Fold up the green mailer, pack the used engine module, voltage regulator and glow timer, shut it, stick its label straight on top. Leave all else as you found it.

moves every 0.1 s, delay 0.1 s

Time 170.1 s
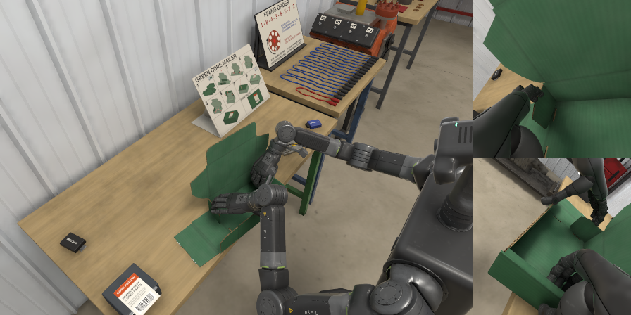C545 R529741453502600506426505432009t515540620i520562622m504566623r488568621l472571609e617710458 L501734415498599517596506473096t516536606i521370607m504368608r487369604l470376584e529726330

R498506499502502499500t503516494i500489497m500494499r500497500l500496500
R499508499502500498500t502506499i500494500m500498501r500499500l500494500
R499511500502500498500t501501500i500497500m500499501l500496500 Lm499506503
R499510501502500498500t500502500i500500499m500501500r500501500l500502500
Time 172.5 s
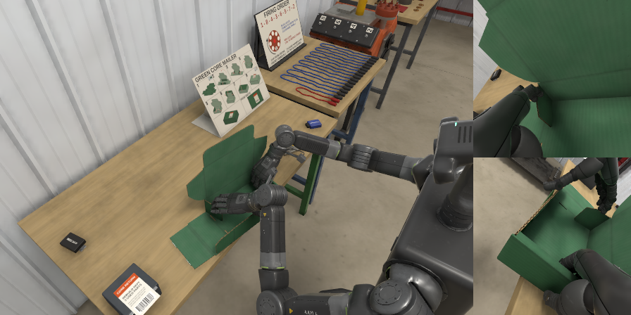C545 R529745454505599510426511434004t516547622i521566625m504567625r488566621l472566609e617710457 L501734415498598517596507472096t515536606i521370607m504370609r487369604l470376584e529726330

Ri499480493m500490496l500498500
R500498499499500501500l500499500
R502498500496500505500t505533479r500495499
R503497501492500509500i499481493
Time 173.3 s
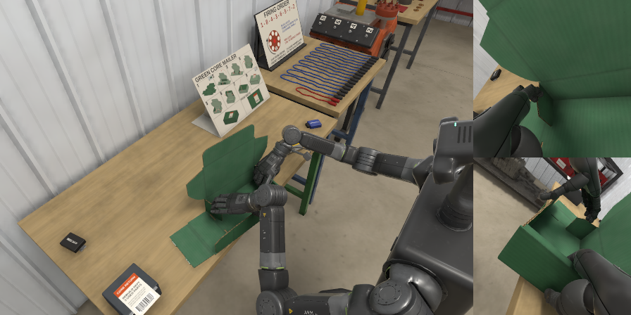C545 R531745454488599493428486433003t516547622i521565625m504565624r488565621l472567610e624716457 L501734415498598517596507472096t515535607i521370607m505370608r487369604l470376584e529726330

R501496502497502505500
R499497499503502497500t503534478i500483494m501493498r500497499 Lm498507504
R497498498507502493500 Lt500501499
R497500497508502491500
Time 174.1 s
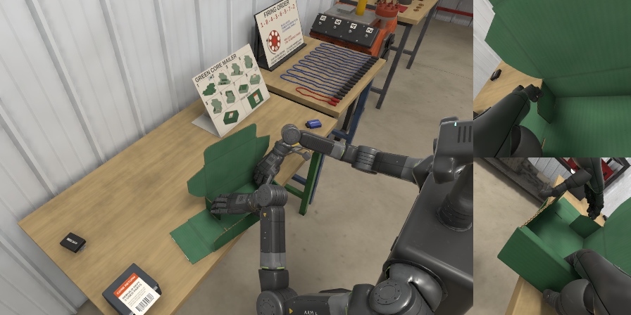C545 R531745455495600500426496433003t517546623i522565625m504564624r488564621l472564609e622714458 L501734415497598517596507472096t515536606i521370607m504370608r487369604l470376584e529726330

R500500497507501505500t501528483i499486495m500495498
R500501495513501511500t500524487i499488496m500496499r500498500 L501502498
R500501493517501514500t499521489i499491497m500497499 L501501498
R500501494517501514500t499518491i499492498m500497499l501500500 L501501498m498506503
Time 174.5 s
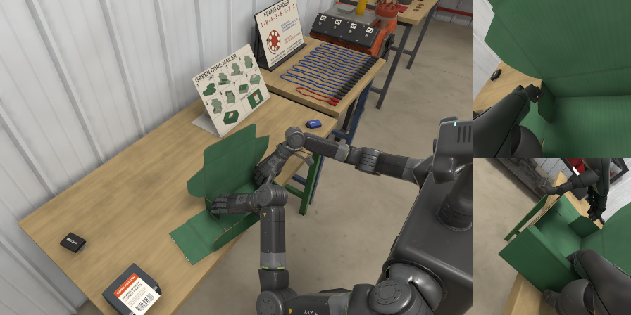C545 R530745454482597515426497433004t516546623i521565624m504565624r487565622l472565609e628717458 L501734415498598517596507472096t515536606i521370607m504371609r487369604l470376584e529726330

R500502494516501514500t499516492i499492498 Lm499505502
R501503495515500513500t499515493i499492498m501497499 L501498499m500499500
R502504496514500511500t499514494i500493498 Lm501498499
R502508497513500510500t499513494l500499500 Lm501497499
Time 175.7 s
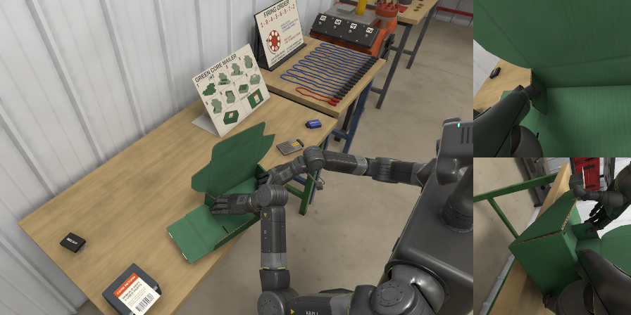C545 R529744452455578544426495433012t514539623i521564623m505569625r487568622l473568609e641725455 L502734414500599517596505473096t515537605i521370607m504369608r487369604l470376584e529726330

Ri500509502m500501500r500502500l500502500 Li499500500
Ri500510502m500499500r500499500l500499500
Ri501511502m500497500l500499500 Lt499499501
Rt501501499i501512502m500496500 Lm501501500
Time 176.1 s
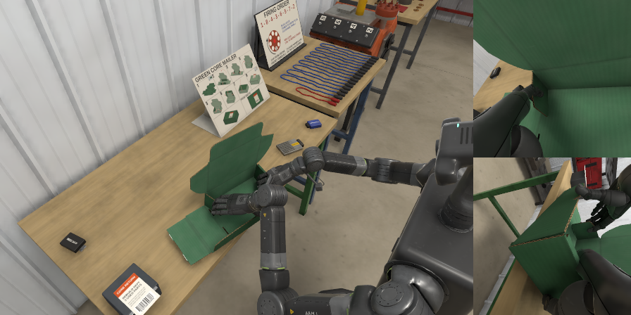C545 R529744452455577544426495433013t515539623i520566623m505569625r487568622l473568609e641725455 L502734414499599517596505472096t515537606i521370607m504369608r487369604l470376584e529726330

Ri501513502m500496500
Rt500501500i501513503 Lt500499501
Rt500501500i501512503m500499500
Ri501512502 Li499500500
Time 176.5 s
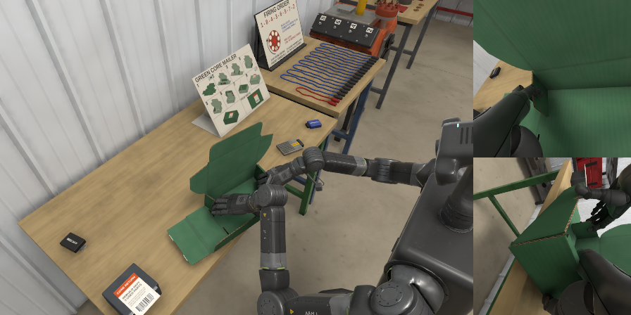C545 R529744452455577545426495433012t516540623i520569624m505565625r487568622l473568609e641725454 L502734414500599517596505472096t515536606i521371607m504370608r487369604l470376584e529726330

Ri501513502
Rt499501500
Ri502514502 L499500501
R501512502501500500500 L499495501
R501507500500500499500 L499489501
R499506500498499497500i502513502 L498485502
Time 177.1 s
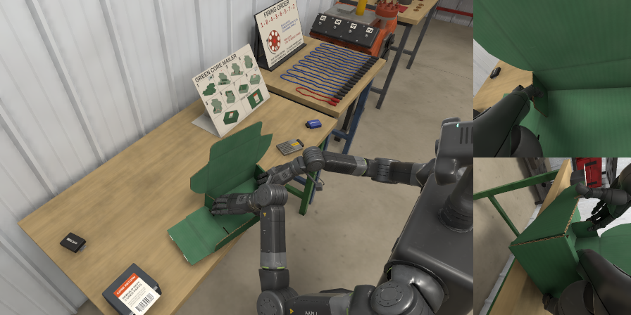C545 R529744452456578544425495434014t515541623i521574625m505565625r487568622l473568609e641725455 L502732414500599516596505472096t515536606i521371608m504370608r487369604l470376584e528726331

R498505500497499495500 L499483501m502500500
R499505501496500494500i501504500 L500482499
R499504501496500493500i500500499 L501482498i500499500
R500503502496500493500t500487502i499505499m499501501r500499500 L500483497500501501500t500501500i501500500m499500500
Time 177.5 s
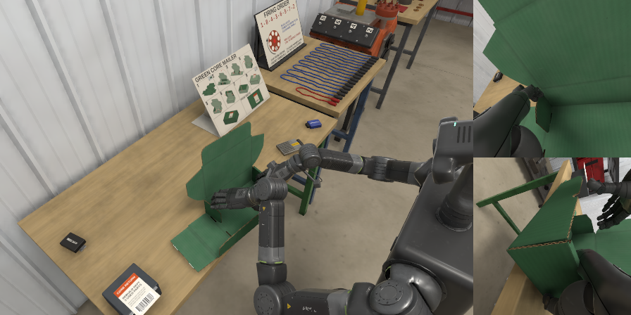C545 R528745453464585538425498434018t515540623i522581626m505566625r487568622l473568609e637723456 L501724414499599517596505472096t515536607i520370607m505370608r487369604l470376584e527723334

R500501502496500494500i499497500 L498483495501504501500e492492497
R500499501497500496500t500489501i499490500 L494486486502510501500e488496482
R500497500 L489488477503517501500t500500499
R500496498i500489500 L486490472503520501500
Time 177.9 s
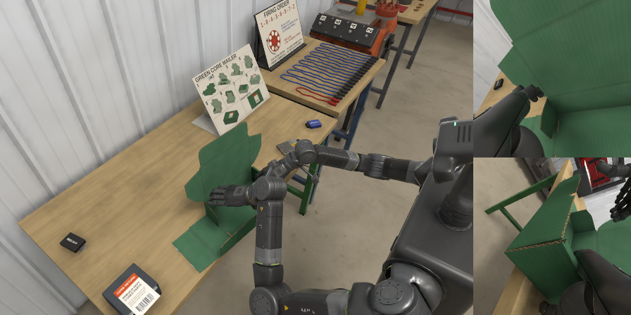C545 R529745453468588535425499434028t515527624i521573626m504566626r487567622l473568609e634721456 L498719408501598519590508456096t515536606i521371607m504370608r487369604l470376584e522721327

R500495498 L486490471503521501500
R500496499i500497500 L486490472503520501500
R501496500i500497500 L487491474503519500500
L492494484503512500500
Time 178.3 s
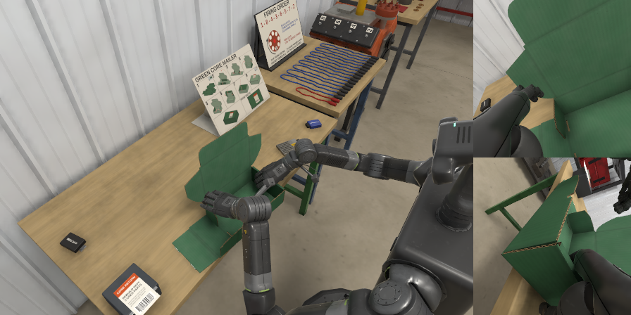C545 R529743453468588535425499434025t515527624i521568626m504566626r487567622l473568609e634721457 L493715397506597522574511434096t515536606i521371607m504370608r487369604l470376584e519720311

L497498493
L501499499500501500500
hold
hold
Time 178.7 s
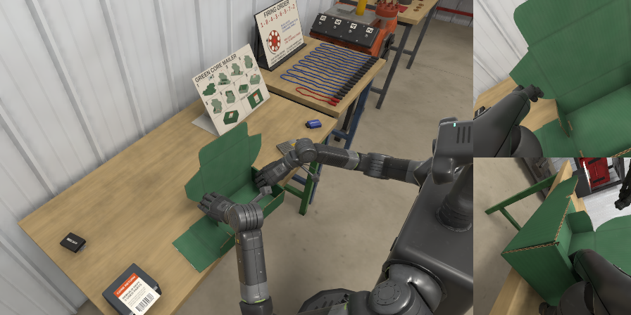C545 R529743453468588535425499434024t515527624i521567626m504566626r487567622l473568609e634721457 L493715397506597523573511432096t515536606i521371607m504370608r487369604l470376584e519720309

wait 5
Lt500499501i500501501
Lt500495505i500506506m500503503r500501501
Lt502488511i500513512m500510509r500507507l500502503
Lt499480514i500519514m500519514r500511510l500507507
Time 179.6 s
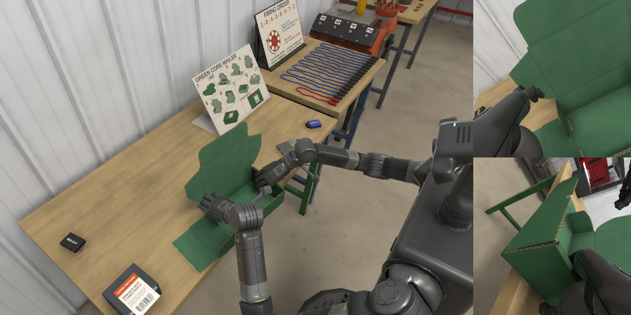C545 R529743453468588535425499434024t515527624i521567626m504566626r487567622l473568609e634721457 L493715397506597523573511432096t516528614i521379616m504376614r487373609l470377586e519720309

Lt500482511i500518510m500519513r500520514l502514514
Lt502488506i500512505m500514508l502516514
Lt502495503i500505502r500512506
Lt500498501l501507505
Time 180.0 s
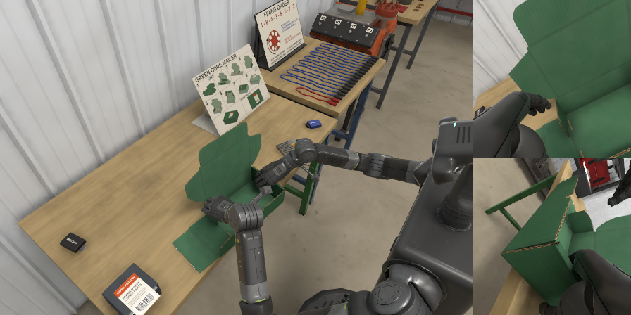C545 R529743453468588535425499434024t515527624i521567626m504566626r487567622l473568609e634721457 L493715397506597523573511432096t517513623i521394624m504393625r487392621l472394601e519720309

Lt498499500r500502501
R500498499500499500500t500505500i500493500m500494500r500495500l500495500 L502499497499501500500t498494501i500511501m500506500r500507501l500505503
R500498499499498499500 L503500493498504501500t499489501i500516501m500512500r500512501l500508504
R499497499498498499500i500493499m500494499r500495500l500495500 L504500489496507502500t500485501i500514500m500513500r500512500l500509505
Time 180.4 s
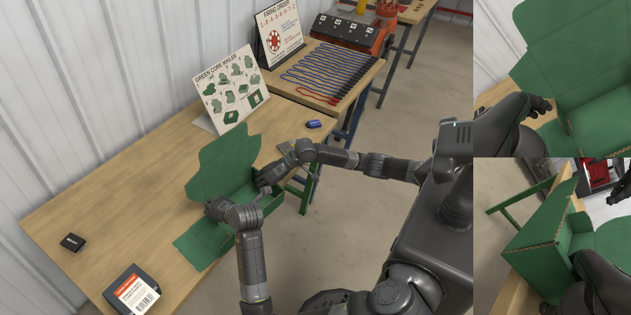C545 R528743453468588534426499433015t515531624i521561626m504562626r487562622l473564609e634720457 L493715395506598521570511430084t515504624i521407625m504402625r487402622l472401605e518720308

R499497499498498498500t500504500i500493499m500494499r500495500l500495500 L504500488495508502500t500487500i500505500m500513500r500511500l500508504
R500497498498498498500t500504500i500494500m500494500r500495500l500495500 L504499488495507502500t500494500i500504500m500505500r500504500l500506503
R500497499498498498500t500504500i500495500m500495500r500495500l500495500 L504499489496507502500m499500500r500505500l500502501
R500497499497498499500t501500500i500500499r500495500l500495500 L505499488496507501500t500499500m500502500l500503501
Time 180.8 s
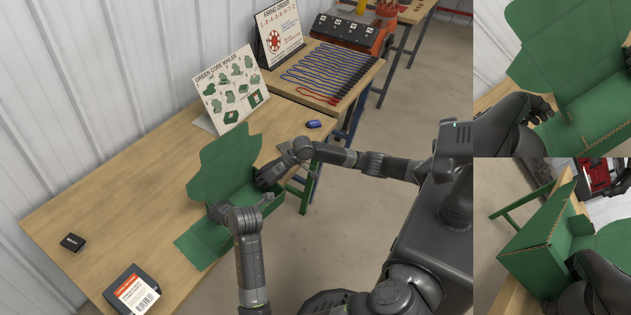C545 R528742452469590530428499430008t515533625i521556626m504556626r487556622l473558609e632719457 L495715390505599513562507422069t515495624i521413625m504409625r488410622l472408608e517718304

R499497499498498499500t501508498i500496498m500499499r500493500l500494500 L505500488495507501500m500503500
R500498499498498499500t501515495i499493497m500498498r500495500 L505500489496507501500
R501498500499498499500t502521493i499490497m501497498r501497499 L505499491497505501500
R502499502500498500500t501519493m501496498r501496498 L506499491498503501500
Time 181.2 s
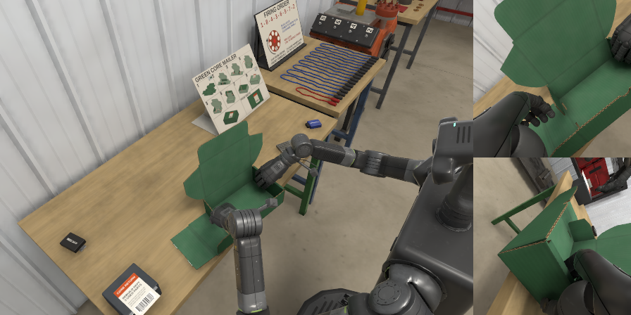C545 R528742452470591527430498428005t516536624i521555625m504555625r487553622l473553609e631718458 L496716386505600508556504417066t515494624i521413625m504412625r488412622l472410609e516717301

R503499502501498500500t501518493i499489496l500498500 L507499492499503501500
R503499502500498500500i499488495r500497499 L507500491499502501500
R503498502500497500500l500499500 L507500491499502500500
Rt500518494 L508500491499503500500
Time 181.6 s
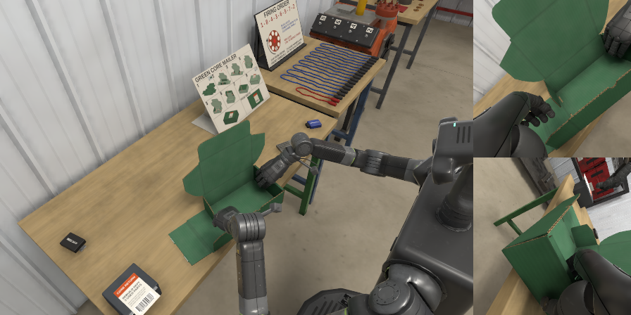C545 R528742453469591527433499426004t516536624i520555625m505555624r487552622l473552609e631718458 L499716383504600506553503415066t515494624i521413625m504412625r488412622l472410609e517717298

R502499502500498500500 L507499492499503500500
R502499502500498500500 L507499492498503501500
R503498502501497500500 L507500492498503501500
R503498502 L507500492
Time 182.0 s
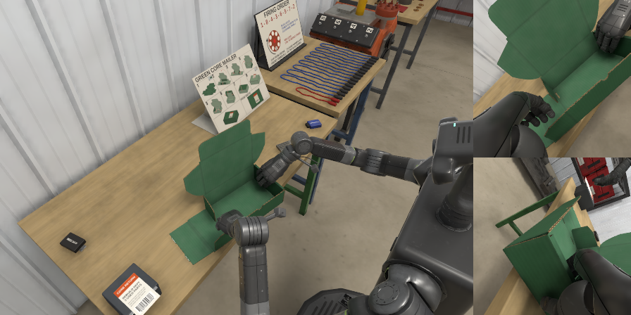C545 R529742454468591526435499424004t516536624i520556625m505555625r487552622l473552609e631717459 L501716379503600504549502413066t515494624i521413625m504412625r488412622l472410609e517717295

R503499501500498499500 L507499491499502500500
R502499501500497499500 L507499491499503500500
R502499501500497500500 L507499492498503501500
R502499502500498500500t499517493m500497499r501497499 L507500492498503501500
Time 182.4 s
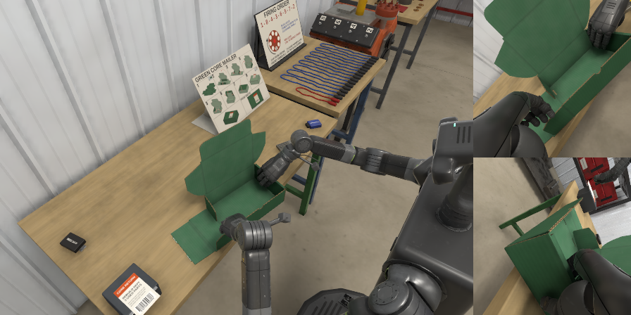C545 R529742454468591525438500422004t516536624i520556626m505555624r487552622l473552609e631717459 L504716376503600502546501411066t515494624i521413625m504412625r488412622l472410609e517717292

R503499502500498500500 L507500492
R503498502500497500500 L507499491499503500500
R503499501501497500500 L507499491499503500500
R502499501501498500500 L507499492499503501500
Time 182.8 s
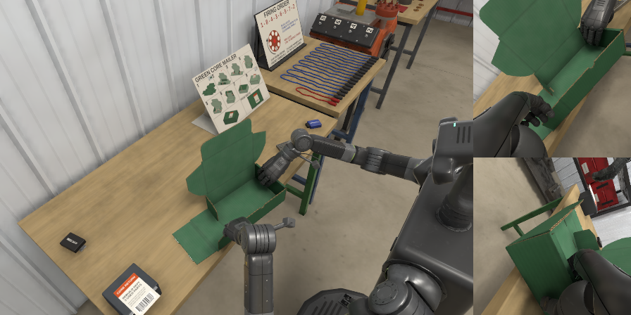C545 R530742455467591524440500420004t516536624i520556626m504554625r488551622l473552609e632716460 L506716372502600500542499409066t515494624i521413625m504412625r488412622l472410609e518716289

R502499501500498500500 L507500492499502501500
R502499502500498500500 L507500492498502501500
R503499502500497500500t498517494i500487495m500498499 L507499491498503500500
Rt499509498i500493498m500499500r500499500 L506499493
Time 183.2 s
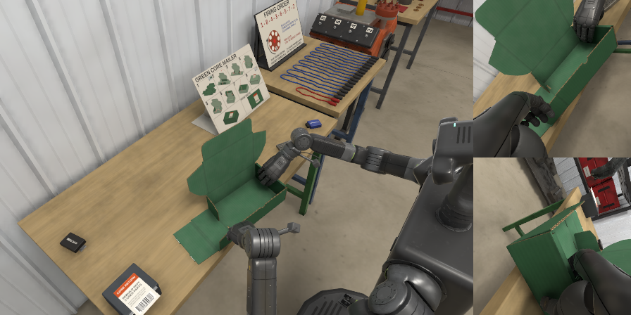C545 R531742456467591523443500418004t516536624i520556626m504554625r488551622l473552609e632716460 L509717369501600498539498408066t515494624i521413625m504412625r488412622l472410609e518716286

R501498500500500500500t500500499i500499500m501500500r500501500 L503501496
Rt500499500i500501500m500501500l500501500 L501502499
R500498499500501500500t500499500i500501500m500502500r500502500l500502500 L501502500
R500498499t500499500i500502500m500503500r500503500l500503500 L501502500
